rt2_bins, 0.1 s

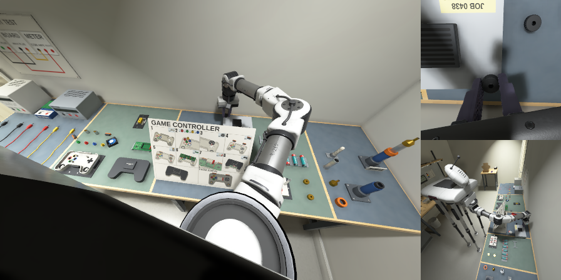R 852 155 74, 0 0 -100, -47 88 0, 23. Base. Head 21 54. Camera 239 26 658, 56 21 -80, 35 -94 0

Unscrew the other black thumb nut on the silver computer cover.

0 128 128 128 127 128 128 168 128 128 128 128 128
